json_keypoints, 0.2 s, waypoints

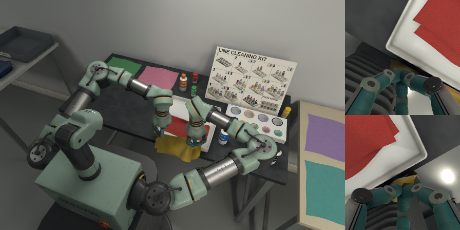R 396 -249 75, -3 -7 -100, -87 -49 6, 0, tips 0 -9 144, 5 4 143, -6 5 143. L 399 -71 74, -2 7 -100, 86 -50 -5, 1, tips 0 3 147, 5 -6 148, -12 -8 146. Base. Camera -173 -342 946, 61 22 -76, 35 -94 0
{"right": {"points": [399.4, -240.5, 194.8, 405.0, -243.9, 74.6, 387.5, -253.7, 75.7], "thumb": [0.0, -9.2, 144.5], "index": [4.8, 4.1, 143.4], "middle": [-6.3, 4.9, 143.0]}, "left": {"points": [401.8, -80.3, 193.6, 408.4, -76.6, 73.4, 390.6, -66.3, 74.5], "thumb": [0.0, 2.8, 147.0], "index": [4.6, -6.1, 148.3], "middle": [-12.0, -8.2, 146.1]}, "base": [0.0, 0.0, 0.000]}

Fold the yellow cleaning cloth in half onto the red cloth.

{"right": {"points": [430.2, -242.0, 197.2, 432.8, -245.0, 76.9, 415.1, -255.0, 78.5], "thumb": [0.0, 1.6, 138.5], "index": [-7.1, -4.5, 134.6], "middle": [4.7, -2.7, 135.4]}, "left": {"points": [432.7, -80.5, 195.2, 440.3, -78.8, 74.6, 414.4, -63.7, 76.9], "thumb": [0.0, -13.7, 137.0], "index": [-17.0, 10.2, 131.4], "middle": [5.2, 2.6, 135.2]}}
